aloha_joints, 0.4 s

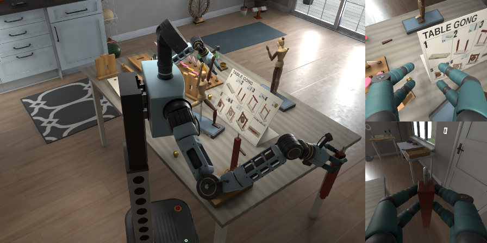R joints 15 59 20 101 -122 62 -87, 582 -518 436, 91 -6 -41, -7 -100 0, 17, tips 19 -17 129, 19 17 131, -19 17 131, -19 -16 130. L joints -13 49 38 120 -120 87 -91, 448 464 282, 59 -3 -81, -5 -100 0, 42, tips 19 29 131, 19 -29 131, -19 -29 131, -19 29 131. Torso joints 784. Base. Camera -152 -1214 1266, 18 76 -62, 98 -22 1
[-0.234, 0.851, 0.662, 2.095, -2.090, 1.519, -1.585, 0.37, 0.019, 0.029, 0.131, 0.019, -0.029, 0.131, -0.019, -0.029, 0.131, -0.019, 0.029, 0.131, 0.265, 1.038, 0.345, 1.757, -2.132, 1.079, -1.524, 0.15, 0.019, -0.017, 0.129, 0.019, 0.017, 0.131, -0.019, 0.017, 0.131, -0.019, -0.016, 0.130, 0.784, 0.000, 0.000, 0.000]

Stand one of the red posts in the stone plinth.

[-0.179, 0.949, 0.498, 1.850, -2.102, 1.500, -1.579, 0.38, 0.019, 0.030, 0.131, 0.019, -0.029, 0.131, -0.019, -0.029, 0.131, -0.019, 0.029, 0.131, 0.266, 1.039, 0.345, 1.757, -2.132, 1.079, -1.523, 0.02, 0.019, 0.009, 0.117, 0.019, -0.025, 0.101, -0.019, -0.025, 0.100, -0.019, 0.024, 0.101, 0.784, 0.000, 0.000, 0.000]
